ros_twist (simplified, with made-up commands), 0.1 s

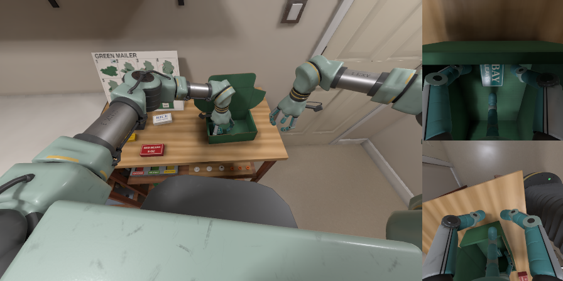R 531 -254 975, 0 0 -100, -79 61 0, 33, tips 0 -24 146, 21 12 147, -21 12 146. L 551 10 868, 0 -1 -100, 74 67 0, 75, tips 0 45 147, 43 -25 146, -37 -21 146. Base. Head 6 56. Camera 98 6 1456, 54 6 -84, 11 -99 0

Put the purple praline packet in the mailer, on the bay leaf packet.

right_twist: {linear: {x: 0.000, y: 0.000, z: 0.000}, angular: {x: 0.00, y: 0.00, z: 0.00}}
right_gripper: {position: 0.032}
right_thumb: {thumb_x: 0.000, thumb_y: 0.000, thumb_z: 0.000}
right_index: {index_x: 0.000, index_y: 0.000, index_z: 0.000}
right_middle: {middle_x: 0.000, middle_y: 0.000, middle_z: 0.000}
left_twist: {linear: {x: 0.000, y: 0.000, z: 0.000}, angular: {x: 0.00, y: 0.00, z: 0.00}}
left_gripper: {position: 0.074}
left_thumb: {thumb_x: 0.000, thumb_y: 0.000, thumb_z: 0.000}
left_index: {index_x: 0.000, index_y: 0.000, index_z: 0.000}
left_middle: {middle_x: -0.016, middle_y: -0.009, middle_z: 0.002}
cmd_vel: {linear: {x: 0.000, y: 0.000}, angular: {z: 0.00}}
head: {pan: 0.00, tilt: 0.00}
